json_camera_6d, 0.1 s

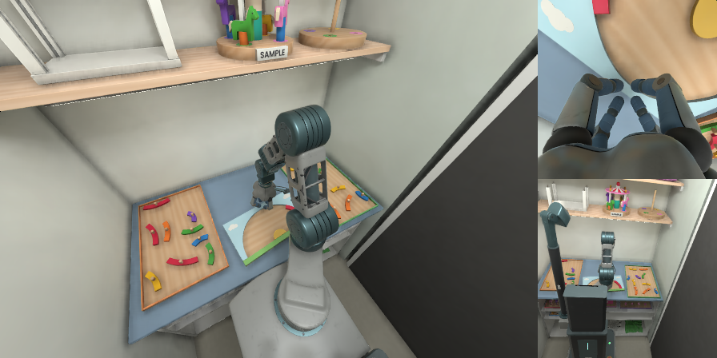R -28 117 872, -8 63 77, -84 37 -39, 24, tips 0 -22 157, 21 0 157, 0 21 157, -22 0 157. Base. Camera 784, 0 -69 -73
{"arm": {"position": [-0.028, 0.117, 0.872], "rotation": [0.534, 0.680, -0.502, -0.842, 0.373, -0.389], "gripper": 0.024, "thumb": [0.000, -0.022, 0.157], "index": [0.021, 0.000, 0.157], "middle": [0.000, 0.021, 0.157], "ring": [-0.022, 0.000, 0.157]}, "base": [0.000, 0.000, 0.000]}

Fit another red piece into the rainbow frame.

{"arm": {"position": [-0.086, 0.115, 0.873], "rotation": [0.618, 0.652, -0.439, -0.781, 0.442, -0.442], "gripper": 0.024, "thumb": [0.000, -0.022, 0.157], "index": [0.021, 0.000, 0.157], "middle": [0.000, 0.021, 0.157], "ring": [-0.022, 0.000, 0.157]}, "base": [0.000, 0.000, -0.001]}
